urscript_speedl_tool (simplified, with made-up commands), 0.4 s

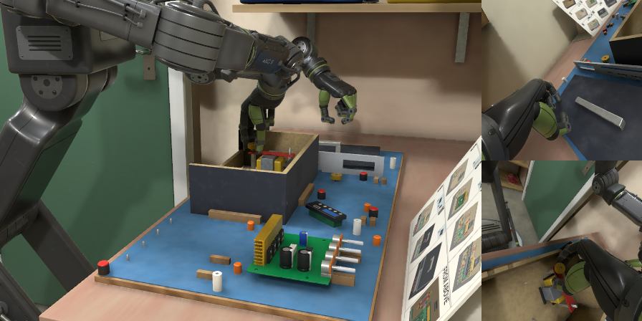R 27 300 1113, 0 100 -1, -35 0 94, 33, tips 15 23 124, 24 70 125, 6 70 125, -10 40 66, -21 39 60. L 245 304 1307, 11 98 -13, -67 17 72, 11, tips 18 -28 106, 18 -66 108, 6 -43 74, -10 -40 66, -22 -39 60. Base. Camera 390, 0 29 96, 100 1 0

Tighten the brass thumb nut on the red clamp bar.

right: speedl(in_tool([-0.002, 0.002, 0.000, -0.01, 0.00, -1.77]), a=5)
right: rq_move(195)
right: set_thumb([0.000, 0.013, 0.000])
right: set_index([0.000, -0.017, 0.000])
right: set_middle([0.000, -0.015, 0.000])
right: set_ring([0.000, 0.000, 0.000])
right: set_little([0.000, 0.000, 0.000])
left: speedl(in_tool([-0.001, 0.001, 0.000, 0.00, 0.00, 0.00]), a=5)
left: rq_move(225)
left: set_thumb([0.000, 0.000, 0.000])
left: set_index([0.000, 0.000, 0.000])
left: set_middle([0.000, 0.000, 0.000])
left: set_ring([0.000, 0.000, 0.000])
left: set_little([0.000, 0.000, 0.000])
set_base([0.000, 0.000, 0.000])
